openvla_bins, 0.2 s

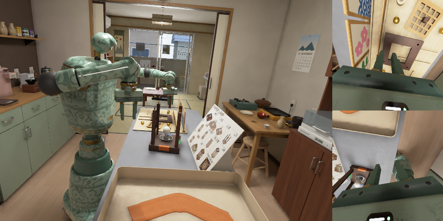R -165 27 823, -7 95 30, -92 5 -38, 40. L 33 -59 1515, 1 96 29, -100 1 1, 20. Base. Camera 1405, 7 -95 -30

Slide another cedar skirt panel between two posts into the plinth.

128 128 128 128 128 128 93 136 133 169 128 126 126 47 128 128 128
